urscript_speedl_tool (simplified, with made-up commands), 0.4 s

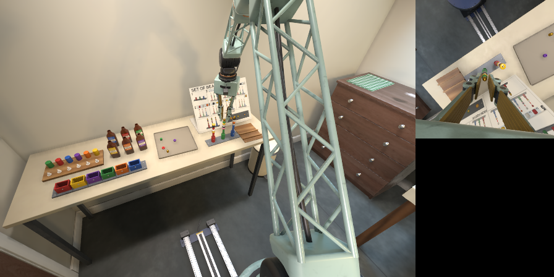R 99 628 887, 0 100 0, -95 0 30, 22. Camera 803, 0 67 74, 100 0 0

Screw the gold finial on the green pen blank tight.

speedl(in_tool([0.000, 0.000, -0.001, 0.00, 0.00, -0.37]), a=5)
rq_move(243)
